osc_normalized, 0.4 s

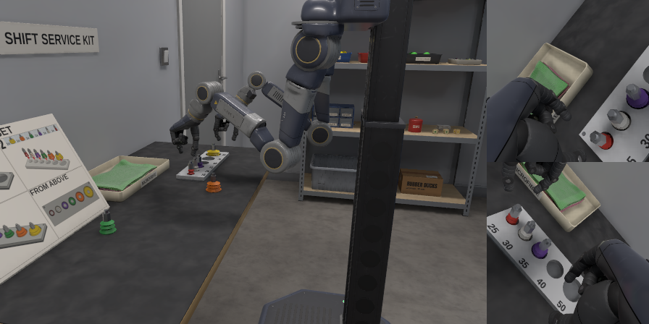R 410 -137 119, 0 0 -100, 96 30 0, 24, tips 15 19 125, 15 74 125, 7 43 74, -10 40 66, -21 39 60. L 502 31 103, 0 0 -100, -93 36 0, 23, tips 15 -20 124, 15 -74 125, 6 -43 71, -10 -40 63, -21 -39 56. Base. Camera 34 1250 448, 21 -94 -28, -98 -22 1

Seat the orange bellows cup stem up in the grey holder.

[-0.057, 0.557, -0.040, -0.003, -0.003, 0.170, 0.49, 0.000, 0.000, 0.000, 0.000, 0.000, 0.000, 0.000, 0.000, 0.000, 0.000, 0.000, 0.000, 0.000, 0.000, 0.000, 0.067, 0.558, -0.003, -0.005, 0.001, 0.149, 0.50, 0.000, 0.000, 0.000, 0.000, 0.000, 0.000, 0.001, 0.001, -0.001, 0.000, 0.000, 0.011, -0.004, 0.002, 0.024, 0.000, 0.000, 0.000]
